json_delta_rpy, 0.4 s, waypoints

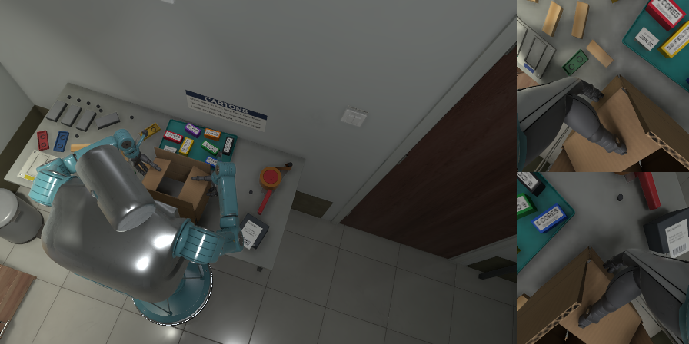R 362 -79 180, -20 81 -55, -2 -57 -82, 96, tips 15 -12 123, 22 106 124, 4 106 125. L 344 145 180, -13 -82 -56, 6 -57 82, 96, tips 15 11 123, 21 -101 126, 5 -103 126. Base. Camera -184 -404 1758, 40 7 -91, 34 -94 8

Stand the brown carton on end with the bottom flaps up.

{"right": {"position": {"x": -0.9, "y": 3.3, "z": -13.3}, "rotation": {"roll": -14.3, "pitch": -1.3, "yaw": 0.5}, "thumb": {"thumb_x": 1.4, "thumb_y": 2.0, "thumb_z": 0.7}, "index": {"index_x": -0.2, "index_y": -9.3, "index_z": 2.5}, "middle": {"middle_x": -0.2, "middle_y": 0.6, "middle_z": 0.2}}, "left": {"position": {"x": -0.6, "y": -4.5, "z": -11.6}, "rotation": {"roll": 13.8, "pitch": 0.2, "yaw": -0.5}, "grip": 0.93, "thumb": {"thumb_x": 2.7, "thumb_y": -4.0, "thumb_z": 0.8}, "index": {"index_x": -0.2, "index_y": 10.5, "index_z": 2.3}, "middle": {"middle_x": -1.0, "middle_y": -2.8, "middle_z": -1.2}}, "base": {"forward": -0.1, "left": 0.2, "turn_left": 0.0}}
